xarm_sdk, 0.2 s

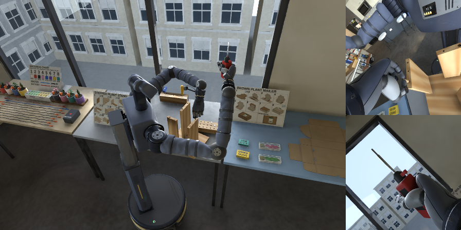R 548 -49 1532, -15 99 7, 95 13 28, 0, tips 24 33 125, 21 47 113, 6 33 95, -8 32 95, -26 44 104. L 396 -21 1143, -1 -1 -100, 59 81 -2, 0, tips 17 -36 106, 19 -54 108, 6 -44 67, -10 -42 59, -22 -41 54. Base. Camera -79 -1076 2225, 21 71 -67, 93 -35 -8
right.set_servo_cartesian([547.5, -48.5, 1532.1, 75.1, -73.2, -156.9])
right.set_gripper_position(0)
right.move_thumb(23.8, 33.3, 124.6)
right.move_index(20.6, 46.8, 112.5)
right.move_middle(5.5, 33.0, 94.6)
right.move_ring(-7.9, 32.1, 94.5)
right.move_little(-26.2, 43.5, 104.0)
left.set_servo_cartesian([395.9, -21.1, 1143.4, -179.0, -0.1, 143.8])
left.set_gripper_position(0)
left.move_thumb(17.3, -35.6, 106.4)
left.move_index(18.8, -53.7, 108.2)
left.move_middle(6.3, -44.1, 66.9)
left.move_ring(-9.8, -42.0, 59.5)
left.move_little(-21.8, -40.9, 54.1)
base.move(0.0, 0.0, 0.0)

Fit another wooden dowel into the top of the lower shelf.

right.set_servo_cartesian([546.9, -48.0, 1532.7, 76.1, -73.2, -157.9])
right.move_thumb(20.2, 53.7, 119.3)
right.move_index(19.4, 32.9, 104.2)
right.move_middle(6.1, 26.0, 77.7)
right.move_ring(-5.9, 25.0, 84.7)
right.move_little(-16.8, 35.7, 98.3)
left.set_servo_cartesian([395.7, -20.6, 1141.0, -178.0, 0.1, 143.8])
left.set_gripper_position(1)
left.move_thumb(17.5, -38.4, 105.3)
left.move_index(19.3, -50.5, 106.1)
left.move_middle(6.3, -44.2, 66.7)
left.move_little(-21.6, -40.9, 54.2)
